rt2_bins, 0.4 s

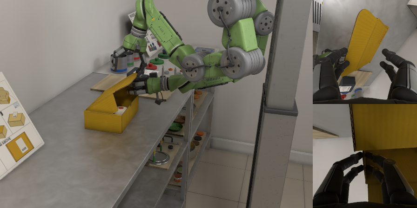R 498 -104 115, 98 -2 -20, 3 100 4, 3, tips 19 -10 147, 18 8 147, -18 9 146, -18 -9 147. L 474 7 231, 30 -1 -96, 89 35 27, 82, tips 18 49 147, 18 -49 147, -18 -48 147, -18 48 147. Base. Camera 30 1438 720, 20 -90 -39, -97 -23 3

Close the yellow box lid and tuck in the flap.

0 93 99 131 119 165 111 177 128 113 128 128 143 128 128 144 128 128 112 128 128 128 128 128 128 128 90 128 128 128 128 128 128 128 127 128 128 128 128 128 128 128
